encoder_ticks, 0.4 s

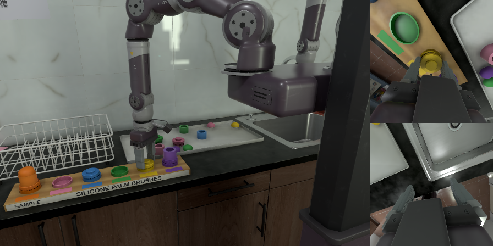R joints 12 8 52 113 -6 -1 6, 327 -245 200, 12 -3 -99, -21 -98 0, 94. L joints 43 58 28 93 0 1 0, 307 418 48, 0 0 -100, 68 -73 0, 53. Torso joints 917. Base. Camera -492 554 451, 89 -32 -31, -34 -94 -2
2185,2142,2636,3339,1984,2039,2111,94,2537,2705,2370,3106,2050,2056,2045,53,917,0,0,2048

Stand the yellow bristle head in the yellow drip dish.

2186,2141,2636,3340,1984,2039,2111,94,2538,2706,2370,3106,2051,2056,2044,67,917,0,0,2048
